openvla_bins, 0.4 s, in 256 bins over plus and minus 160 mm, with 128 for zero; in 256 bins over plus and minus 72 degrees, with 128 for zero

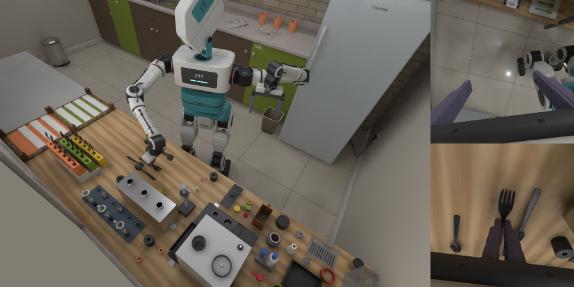R -359 110 1193, -37 45 81, -52 62 -58, 8. L 262 -169 1171, -4 66 75, -97 -20 13, 128. Base. Camera 1016, 4 -66 -75

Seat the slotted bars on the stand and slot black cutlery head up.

81 76 103 113 156 134 0 128 128 128 128 128 128 255 128 128 128
